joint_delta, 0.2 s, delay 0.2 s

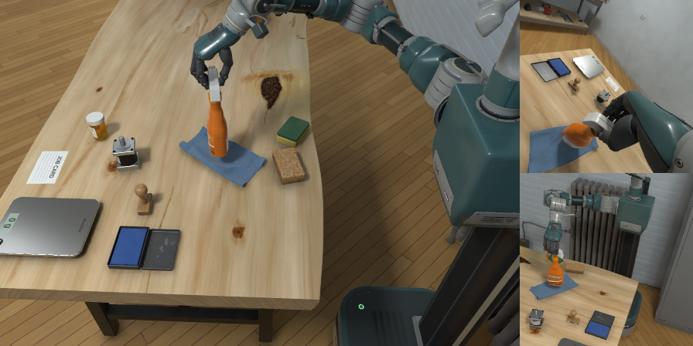R joints 99 63 -78 98 -97 73 -161, 589 -254 259, 4 -2 -100, 95 30 3, 17, tips 15 30 124, 21 63 126, 3 61 125, -12 60 122, -28 58 109. Torso joints 597. Camera 444 617 841, 3 -70 -71, -100 -4 0

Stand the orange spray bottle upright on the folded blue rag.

R507497468431464482516485t500541479i499473487m501489495r500495498l500498500
